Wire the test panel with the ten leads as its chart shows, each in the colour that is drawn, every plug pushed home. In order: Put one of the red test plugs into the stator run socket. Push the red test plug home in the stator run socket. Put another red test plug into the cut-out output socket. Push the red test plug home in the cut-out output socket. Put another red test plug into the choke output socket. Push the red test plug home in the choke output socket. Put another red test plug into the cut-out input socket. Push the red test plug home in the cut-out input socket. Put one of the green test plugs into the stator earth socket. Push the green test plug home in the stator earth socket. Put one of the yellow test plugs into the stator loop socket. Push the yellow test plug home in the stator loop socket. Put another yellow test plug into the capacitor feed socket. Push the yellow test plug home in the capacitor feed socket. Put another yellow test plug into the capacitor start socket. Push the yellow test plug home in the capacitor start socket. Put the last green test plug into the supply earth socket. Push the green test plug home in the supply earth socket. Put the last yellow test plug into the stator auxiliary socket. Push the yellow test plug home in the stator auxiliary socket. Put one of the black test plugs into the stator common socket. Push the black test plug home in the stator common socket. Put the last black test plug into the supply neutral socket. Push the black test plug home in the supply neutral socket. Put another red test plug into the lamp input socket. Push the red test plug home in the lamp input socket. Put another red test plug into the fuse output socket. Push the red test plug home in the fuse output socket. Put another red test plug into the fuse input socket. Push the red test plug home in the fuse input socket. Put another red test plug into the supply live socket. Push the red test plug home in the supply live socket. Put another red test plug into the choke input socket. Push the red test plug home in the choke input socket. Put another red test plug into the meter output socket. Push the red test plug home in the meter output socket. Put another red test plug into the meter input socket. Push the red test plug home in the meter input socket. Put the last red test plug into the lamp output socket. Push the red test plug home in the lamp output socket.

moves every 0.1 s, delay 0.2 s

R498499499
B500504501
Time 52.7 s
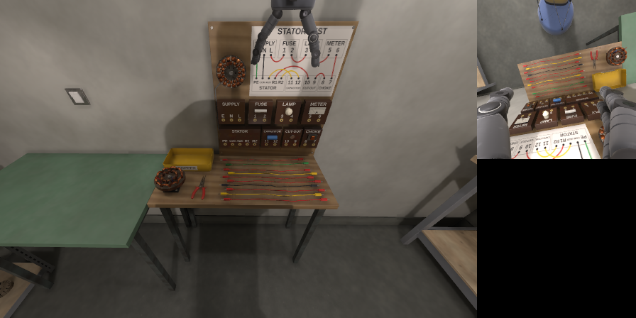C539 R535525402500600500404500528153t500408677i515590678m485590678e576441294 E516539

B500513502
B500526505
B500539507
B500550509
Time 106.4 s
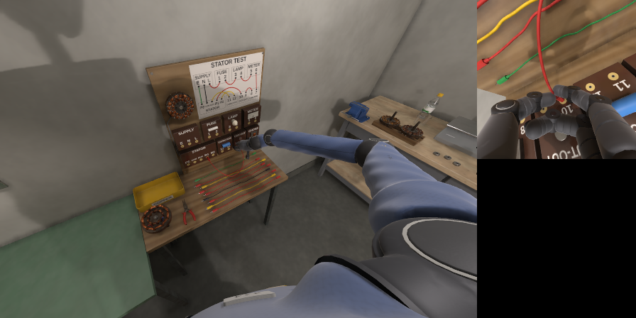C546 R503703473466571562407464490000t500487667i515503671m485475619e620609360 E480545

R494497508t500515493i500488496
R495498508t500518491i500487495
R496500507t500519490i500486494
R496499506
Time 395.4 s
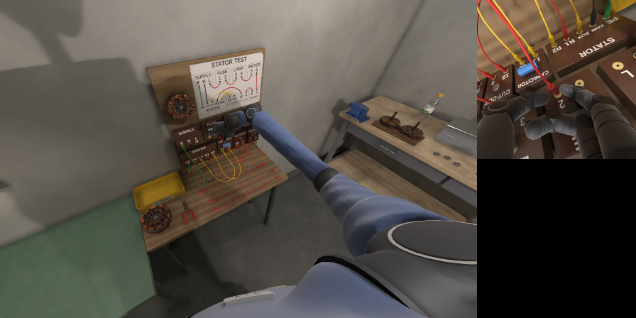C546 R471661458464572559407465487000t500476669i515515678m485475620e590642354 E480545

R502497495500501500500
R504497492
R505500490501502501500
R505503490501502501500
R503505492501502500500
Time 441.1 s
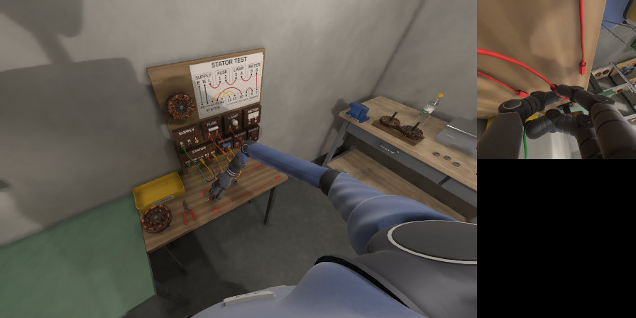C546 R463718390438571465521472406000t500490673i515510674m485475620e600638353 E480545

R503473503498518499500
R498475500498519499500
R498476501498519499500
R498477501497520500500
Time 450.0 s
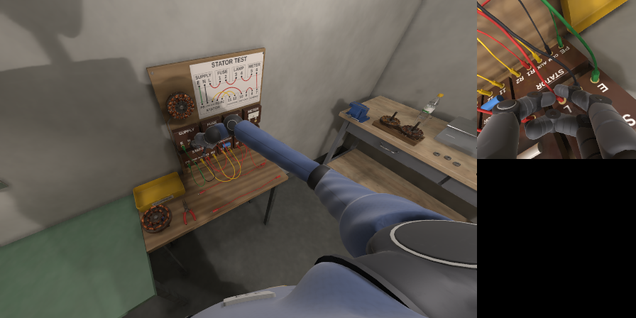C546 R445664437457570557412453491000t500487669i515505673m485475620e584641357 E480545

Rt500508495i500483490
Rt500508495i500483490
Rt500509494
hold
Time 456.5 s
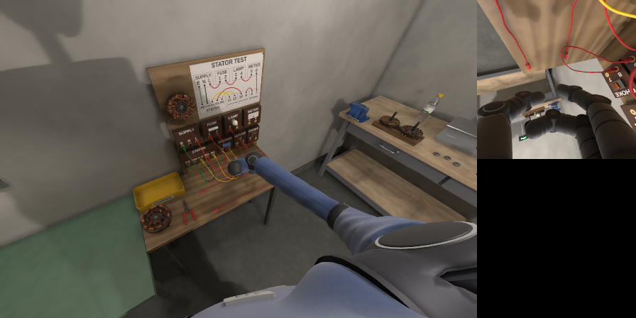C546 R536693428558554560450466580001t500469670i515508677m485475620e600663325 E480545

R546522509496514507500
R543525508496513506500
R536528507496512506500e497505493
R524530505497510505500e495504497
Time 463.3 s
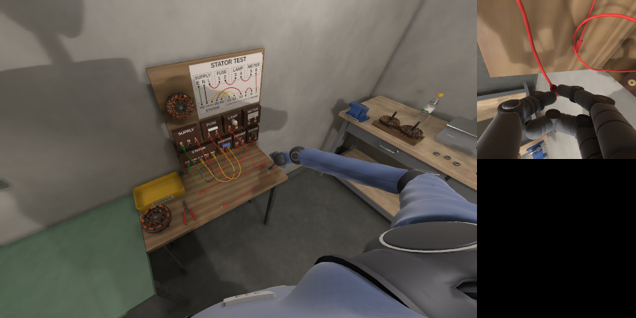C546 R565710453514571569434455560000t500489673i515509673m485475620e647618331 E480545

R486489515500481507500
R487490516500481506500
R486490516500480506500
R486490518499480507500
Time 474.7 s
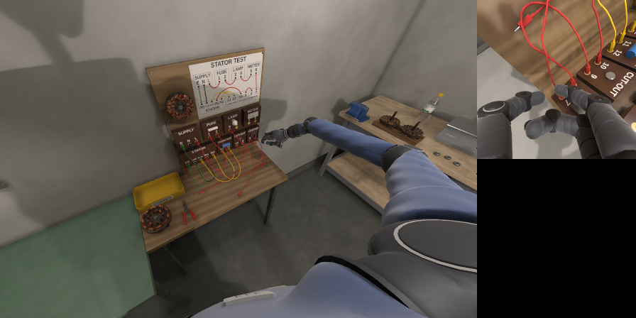C546 R548696480437566541424436486000t500468670i515506676m485475620e642604345 E480545

R496500463503480498500
R490501465503480498500
R483502467503480498500
R480503469503480497500
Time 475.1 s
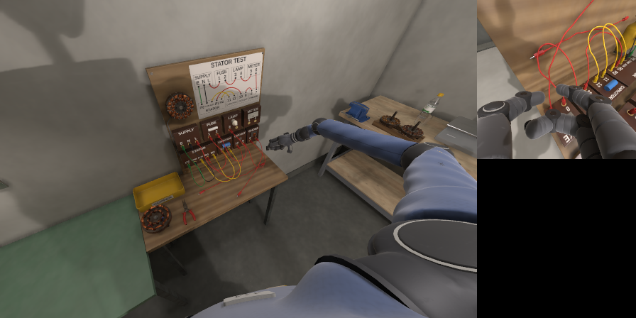C546 R550696463431567526428441463001t500468670i515508676m485475620e647599343 E480545

R477504470503480497500
R476503471504480498500
R476503470504480499500
R477503470504480499500
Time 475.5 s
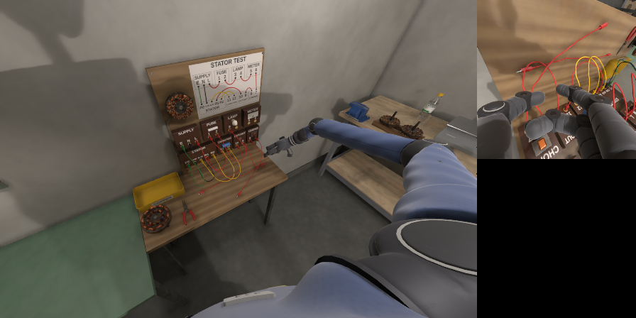C546 R543698452429569512438445444001t500468670i515508676m485475620e646598345 E480545

R478503470504481499500
R477503470504481500500
R477504470504481500500
R477504471504481500500
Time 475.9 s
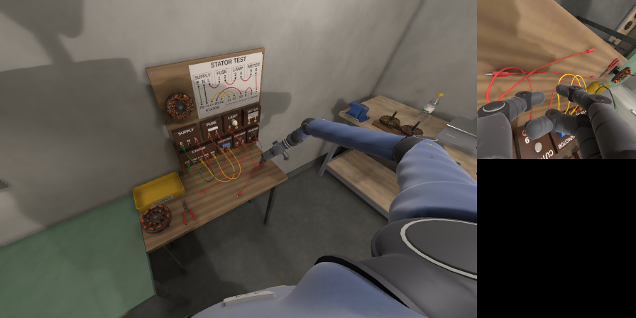C546 R533700438428570495458451423001t500468670i515508676m485475620e641597350 E480545

R477503471504480500500
R477503470504480500500
R478503471504481500500e480497516
R478504470504481501500e479497517
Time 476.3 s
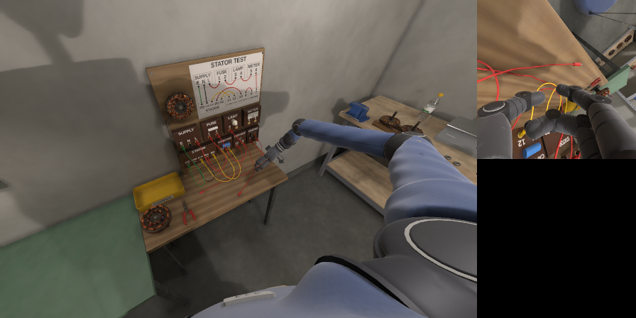C546 R525702427431570482478456413001t500468670i515508676m485475620e636597354 E480545

R477503471504481502500
R477504470504481502500
R477505470504481502500
R478506471504481502500
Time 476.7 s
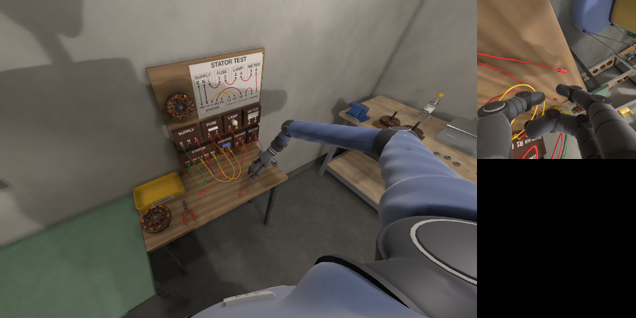C546 R514705413437570466507462408001t500468670i515508676m485475620e627597361 E480545

R479510475503481502500
R483515478503482501500
R486519483503485502500
R490521488502487502500
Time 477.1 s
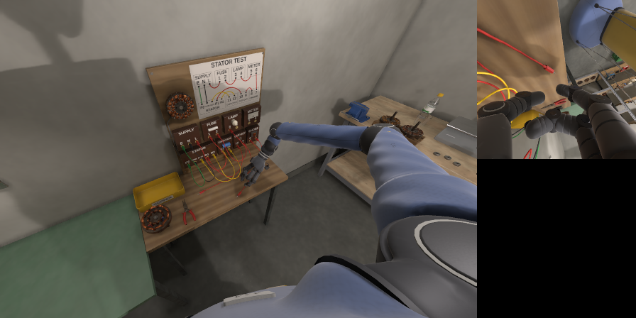C546 R506709402446570454533468411001t500468670i515508676m485475620e617598367 E480545

R495521492501490501500
R497518496501493500500
R499510498501497500500
hold
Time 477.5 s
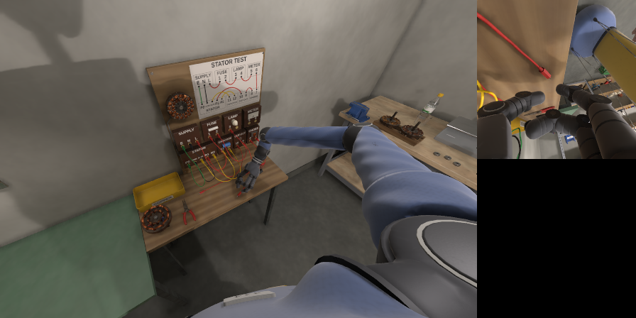C546 R503717397452570447548471417001t500468670i515508676m485475620e609600370 E480545

hold
hold
R499499499t500495500i500491494
hold
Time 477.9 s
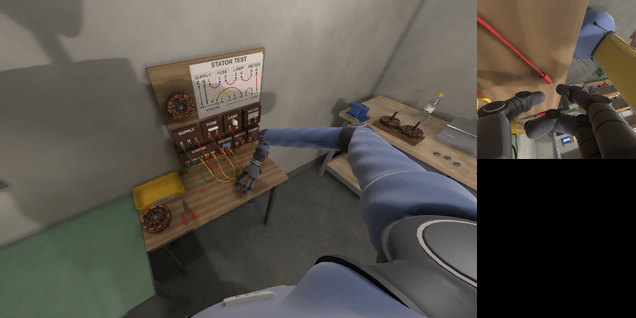C546 R503720397453571447550472418001t500468670i515508676m485475620e606601371 E480545

Ri500492494
Ri500496497
hold
hold
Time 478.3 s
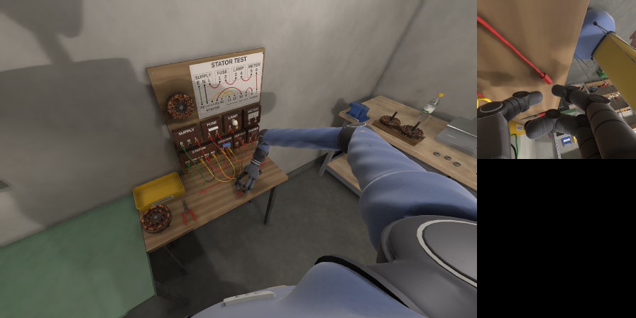C546 R503720397453571447550472418001t500464670i515500671m485475620e606601371 E480545

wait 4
R498507498500499500500
R497516498
R497517498
R499513499
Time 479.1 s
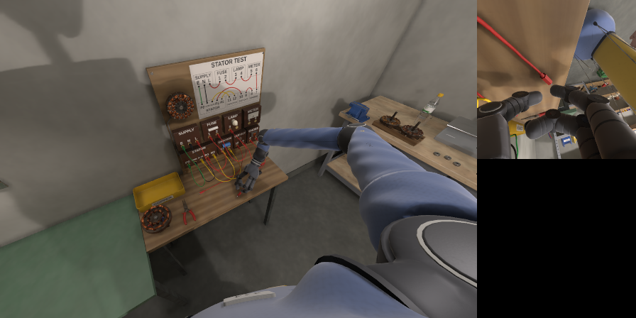C546 R503721397454571447551472419000t500464670i515498669m485475620e605602372 E480545

R500506498
R500501498
Rt500501499
hold
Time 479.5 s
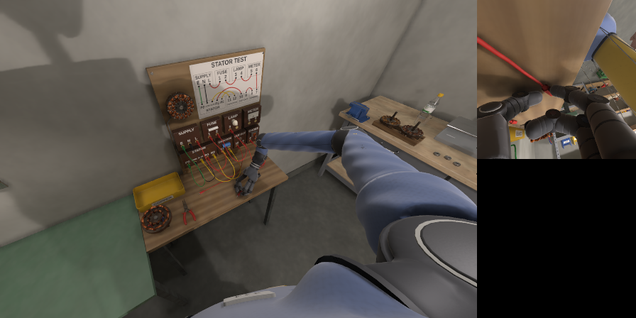C546 R502727397454570446551471419000t500464670i515498669m485475620e602605371 E480545

hold
Ri500500499
hold
R500500499
hold
Ri500500501
hold
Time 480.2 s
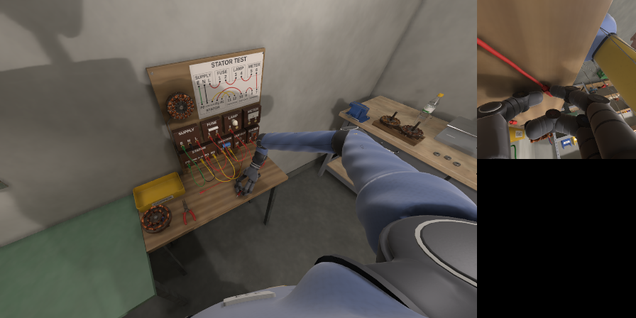C546 R502728397454571446551472419000t500465669i515498668m485475620e602605372 E480545

R499499499i500500502
Rt500518499i500501502
Rt500516501i500501502
Rt500516501
Rt500517498
Rt500521494i500498499
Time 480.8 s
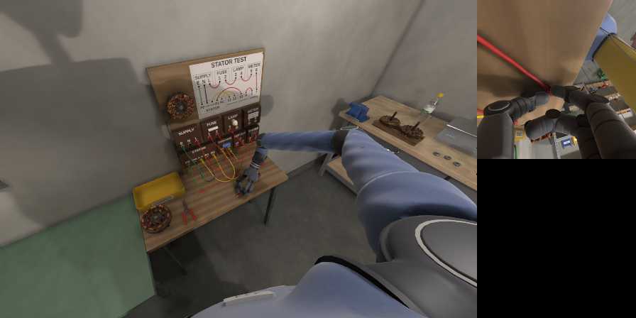C546 R502727398454571446551472419000t500477670i515499670m485475620e602605372 E480545

R500500497t500523491i500494496
Rt500523490i500488492
Rt500523490i500483490
Rt500521490i500482490
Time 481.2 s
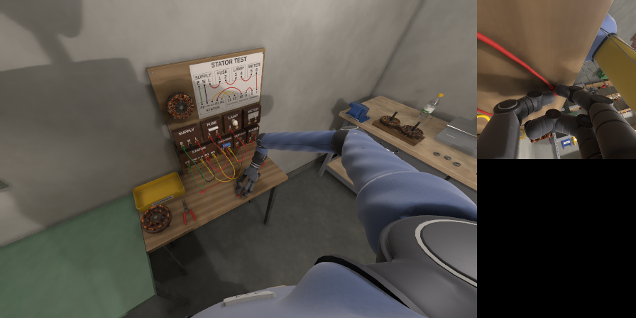C546 R502727397454571446551472419000t500487672i515508673m485475620e602605372 E480545

Rt500517491i500482490
Rt500512494i500482490
Rt500506495
Rt500502497
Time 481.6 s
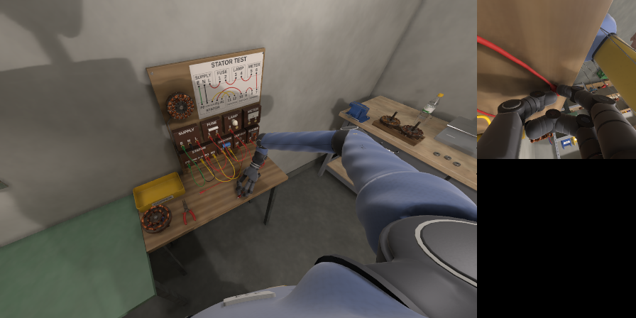C546 R502727397454571446551472419000t500489673i515509673m485475620e602605372 E480545

hold
hold
Rt500504496
Ri500485491
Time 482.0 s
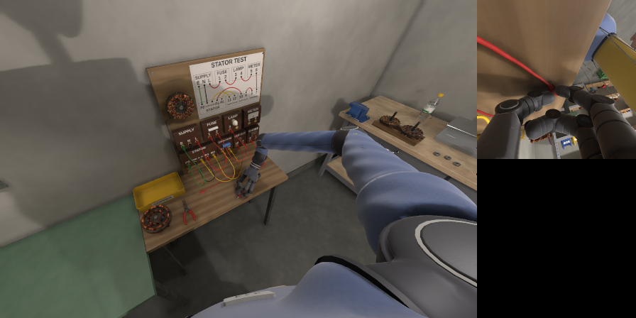C546 R502728397454571446551471419000t500486673i515506672m485475620e602605372 E480545

Ri500484491
R499497499t500507496
Rt500510495i500484491
R499496499t500513494i500485491
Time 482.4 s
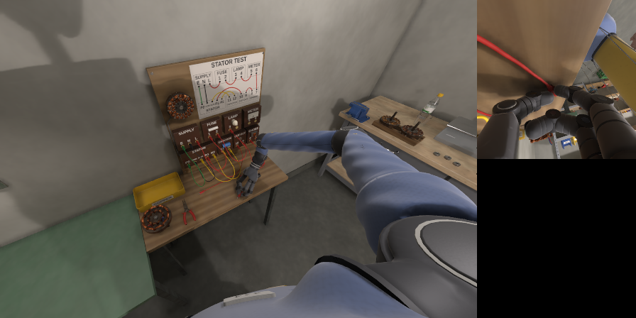C546 R502728397454571446551471419000t500484672i515504671m485475620e602605372 E480545

R499496499
R499495499
R499494498
R500492498
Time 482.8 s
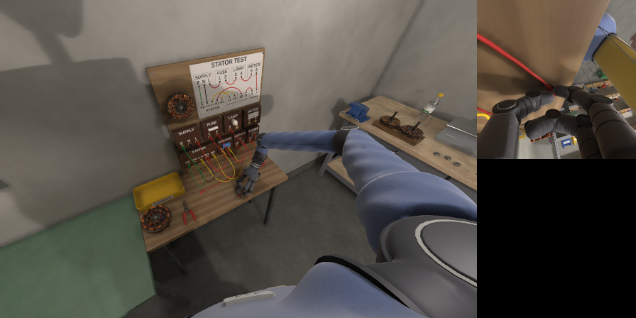C546 R502727397454571446551472419000t500483672i515503670m485475620e602604372 E480545

R500493499
R499496499
hold
hold
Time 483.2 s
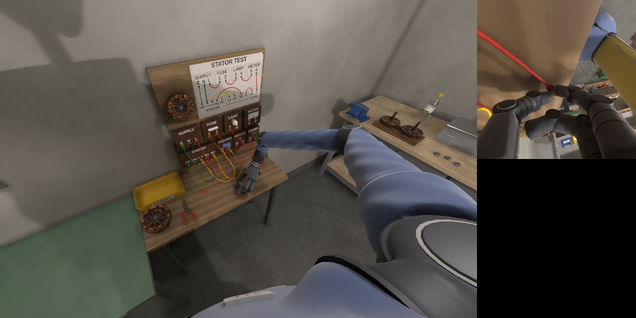C546 R502724397454571446551472419000t500483672i515503670m485475620e604603372 E480545

Rt500511496
Rt500518492
Rt500522490i500484490
Rt500523490
Rt500523490
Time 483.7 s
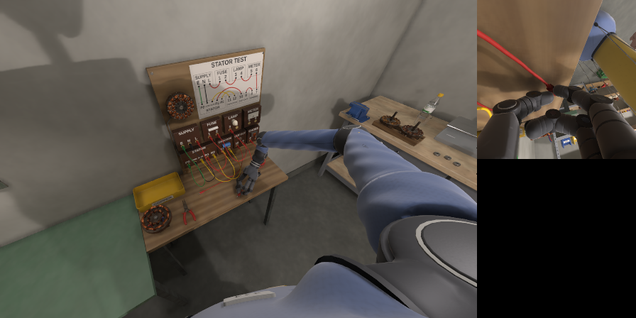C546 R502724397454571446551472419000t500484673i515504671m485475620e603603372 E480545

Rt500523489
hold
hold
hold
